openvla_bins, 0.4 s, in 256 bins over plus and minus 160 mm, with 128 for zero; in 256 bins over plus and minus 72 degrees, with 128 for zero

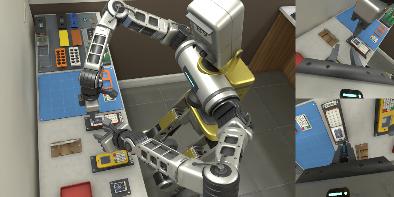R -224 60 1065, -12 61 78, 25 78 -57, 16. L -172 127 980, -65 -5 76, 65 -55 53, 34. Base. Camera 1006, 12 -61 -78

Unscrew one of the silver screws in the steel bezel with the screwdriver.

129 128 128 139 74 59 1 128 128 128 128 128 128 79 128 128 128
